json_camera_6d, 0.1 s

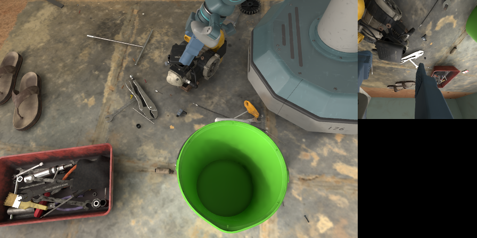R 20 -175 704, -38 48 79, -12 82 -55, 90. Camera 819, -11 -41 -91
{"arm": {"position": [0.020, -0.175, 0.704], "rotation": [0.917, 0.308, 0.252, -0.124, 0.823, -0.554], "gripper": 0.090}}

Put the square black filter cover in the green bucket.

{"arm": {"position": [0.009, -0.191, 0.726], "rotation": [0.884, 0.339, 0.322, -0.122, 0.833, -0.540], "gripper": 0.090}}
